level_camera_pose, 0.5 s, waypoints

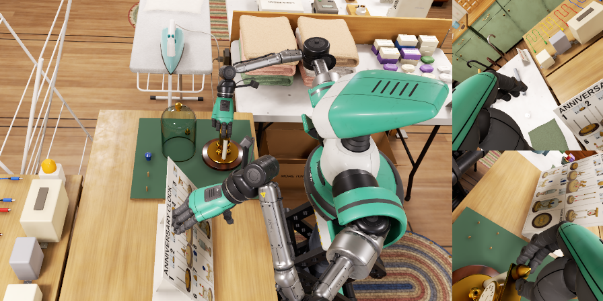R 83 1149 1151, -1 100 1, -4 1 -100, 13, tips 13 31 124, 24 60 125, 6 57 125, -10 40 59, -21 40 54. L 12 845 562, 0 100 0, 100 0 4, 96, tips 15 12 123, 21 -106 124, 4 -106 125, -13 -107 122, -28 -104 102. Base. Camera 1336, 5 73 68, 100 -7 0
R521787538499600501496501400013t500500500i500500500m500500500r500500500l500500500 L503711391500600500600500504096t500500500i500500500m500500500r500500500l500500500 B500500500

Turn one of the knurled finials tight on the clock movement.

R522787538500600501413501451000t506511497i499494498m500495498r500501498l500501498
